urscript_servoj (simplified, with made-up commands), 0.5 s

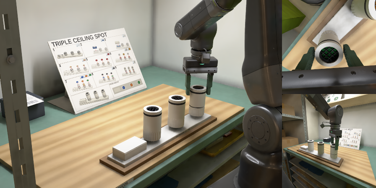R joints 14 24 100 0 56 -158, 428 -161 135, 0 0 -100, 59 81 0, 63. Torso joints 469. Base. Camera -293 792 574, 68 -64 -36, -68 -73 1
servoj([0.2501, 0.4144, 1.7536, 0.0005, 0.9780, -2.7581])
rq_move(108)
set_torso([0.469])
set_base([0.000, 0.000, 0.0000])

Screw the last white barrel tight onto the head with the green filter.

servoj([0.2512, 0.4127, 1.7548, 0.0013, 0.9744, -2.8840])
rq_move(138)
set_base([0.000, 0.000, 0.0001])
